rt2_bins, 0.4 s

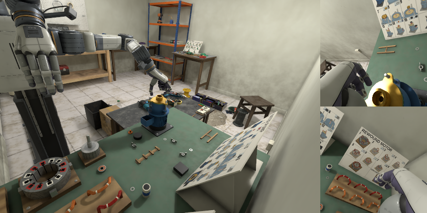R 440 115 387, 0 0 -100, 100 0 0, 96, tips 15 -12 123, 21 106 124, 4 106 125, -13 107 122, -28 104 102. L 340 557 216, -3 1 -100, -63 -78 1, 39, tips 15 -5 123, 16 -75 108, 6 -43 74, -10 -40 66, -21 -39 60. Base. Camera 920 115 537, -69 54 -48, 59 81 6

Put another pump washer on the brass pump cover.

0 128 128 128 128 128 128 0 128 128 128 128 128 128 128 128 128 128 128 128 128 128 128 128 128 128 128 128 128 204 129 116 119 129 131 128 128 128 128 128 128 128 128 128 128 128 128 128
